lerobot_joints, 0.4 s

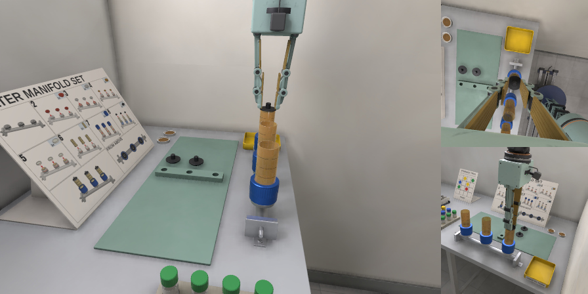R joints 40 30 115 0 35 50, 549 -429 214, 0 0 -100, -100 -1 0, 34. Torso joints 147. Camera 582 267 389, 13 -90 -43, -99 -15 2
{"j1.pos": 39.6, "j2.pos": 30.4, "j3.pos": 114.6, "j4.pos": 0.0, "j5.pos": 34.9, "j6.pos": 49.9, "grip.pos": 19, "t1.pos": 147.0}

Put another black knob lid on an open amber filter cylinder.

{"j1.pos": 39.3, "j2.pos": 29.0, "j3.pos": 113.4, "j4.pos": 0.0, "j5.pos": 37.6, "j6.pos": 50.2, "grip.pos": 19, "t1.pos": 147.0}
